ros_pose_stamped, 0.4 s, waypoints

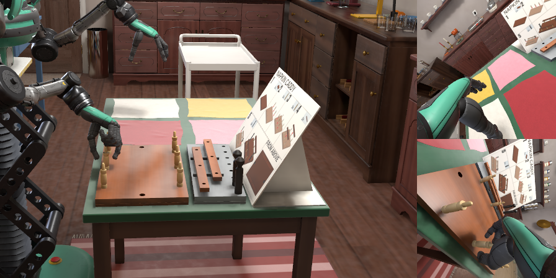R 291 -219 823, 0 -50 -86, 100 0 1, 20, tips 15 23 124, 15 72 125, 6 44 74, -9 40 66, -21 39 60. L 417 263 991, 1 0 -100, -100 0 -1, 96, tips 15 12 123, 21 -106 124, 4 -106 125, -13 -107 122, -28 -104 102. Base. Camera 385 -1682 1406, 12 93 -34, 99 -12 3
right_pose: {position: {x: 0.2915, y: -0.2189, z: 0.8229}, orientation: {x: 0.683, y: 0.682, z: -0.183, w: 0.187}}
right_gripper: {position: 0.0203}
right_thumb: {thumb_x: 0.0153, thumb_y: 0.0226, thumb_z: 0.1242}
right_index: {index_x: 0.0149, index_y: 0.0721, index_z: 0.1253}
right_middle: {middle_x: 0.0061, middle_y: 0.0437, middle_z: 0.0740}
right_ring: {ring_x: -0.0094, ring_y: 0.0402, ring_z: 0.0656}
right_little: {little_x: -0.0214, little_y: 0.0389, little_z: 0.0598}
left_pose: {position: {x: 0.4172, y: 0.2626, z: 0.9912}, orientation: {x: -0.707, y: 0.707, z: -0.004, w: 0.000}}
left_gripper: {position: 0.0960}
left_thumb: {thumb_x: 0.0150, thumb_y: 0.0120, thumb_z: 0.1231}
left_index: {index_x: 0.0211, index_y: -0.1057, index_z: 0.1242}
left_middle: {middle_x: 0.0040, middle_y: -0.1062, middle_z: 0.1253}
left_ring: {ring_x: -0.0125, ring_y: -0.1069, ring_z: 0.1215}
left_little: {little_x: -0.0281, little_y: -0.1044, little_z: 0.1022}
base: {forward: 0.0000, left: 0.0000, turn_left: 0.000}

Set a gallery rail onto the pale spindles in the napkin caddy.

right_pose: {position: {x: 0.3012, y: -0.2199, z: 0.8744}, orientation: {x: 0.685, y: 0.681, z: -0.185, w: 0.182}}
right_gripper: {position: 0.0200}
right_thumb: {thumb_x: 0.0157, thumb_y: 0.0227, thumb_z: 0.1242}
right_index: {index_x: 0.0152, index_y: 0.0722, index_z: 0.1248}
right_middle: {middle_x: 0.0060, middle_y: 0.0438, middle_z: 0.0744}
right_ring: {ring_x: -0.0094, ring_y: 0.0403, ring_z: 0.0656}
right_little: {little_x: -0.0212, little_y: 0.0389, little_z: 0.0599}
left_pose: {position: {x: 0.4172, y: 0.2625, z: 0.9913}, orientation: {x: -0.707, y: 0.707, z: -0.004, w: 0.000}}
base: {forward: -0.0001, left: -0.0001, turn_left: 0.000}
